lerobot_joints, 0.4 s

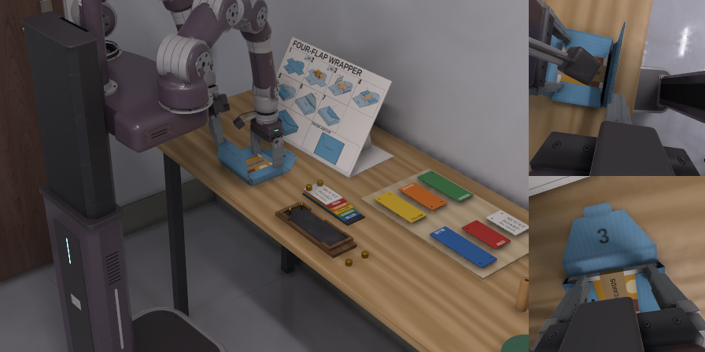R joints -18 63 36 67 -3 15 28, 435 -72 30, 0 -2 -100, -11 -99 2, 93. L joints -21 16 92 58 71 24 -143, 313 1 104, -6 -39 -92, -99 11 1, 0. Torso joints 869. Base. Camera -1046 -1660 1312, 58 62 -53, 73 -68 0
{"right_j1.pos": -17.8, "right_j2.pos": 62.5, "right_j3.pos": 36.2, "right_j4.pos": 66.9, "right_j5.pos": -3.4, "right_j6.pos": 14.6, "right_j7.pos": 27.6, "right_grip.pos": 99, "left_j1.pos": -20.8, "left_j2.pos": 15.9, "left_j3.pos": 91.8, "left_j4.pos": 58.3, "left_j5.pos": 70.5, "left_j6.pos": 24.2, "left_j7.pos": -143.0, "left_grip.pos": 0, "t1.pos": 868.9, "forward.pos": 0.0, "left.pos": 0.0, "turn_left.pos": 0.0}

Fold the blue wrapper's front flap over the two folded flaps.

{"right_j1.pos": -17.6, "right_j2.pos": 63.2, "right_j3.pos": 36.2, "right_j4.pos": 66.7, "right_j5.pos": -2.0, "right_j6.pos": 14.2, "right_j7.pos": 25.4, "right_grip.pos": 99, "left_j1.pos": -12.8, "left_j2.pos": 35.5, "left_j3.pos": 82.3, "left_j4.pos": 42.5, "left_j5.pos": 66.4, "left_j6.pos": 34.7, "left_j7.pos": -144.2, "left_grip.pos": 0, "t1.pos": 868.5, "forward.pos": -0.1, "left.pos": -0.1, "turn_left.pos": 0.0}
